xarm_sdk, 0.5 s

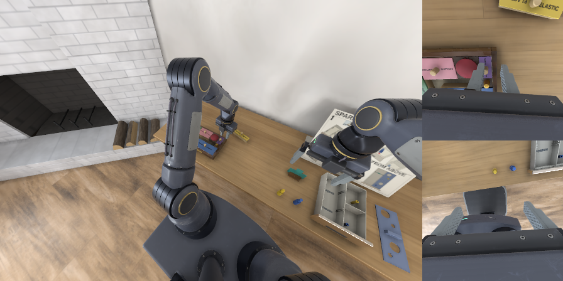R 356 -104 334, 0 0 -100, 0 -100 0, 110. L 484 279 79, 0 0 -100, -5 -100 0, 29. Camera 31 44 737, 46 34 -82, 59 -80 0
right.set_servo_cartesian([355.7, -104.4, 334.3, 179.9, 0.1, 0.0])
right.set_gripper_position(850)
left.set_servo_cartesian([484.1, 278.6, 79.4, -179.7, 0.2, -2.9])
left.set_gripper_position(222)

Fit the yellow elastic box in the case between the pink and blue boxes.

right.set_servo_cartesian([355.6, -104.5, 334.3, 180.0, 0.1, 0.0])
left.set_servo_cartesian([578.0, 220.6, 76.0, -179.7, 0.0, -8.0])
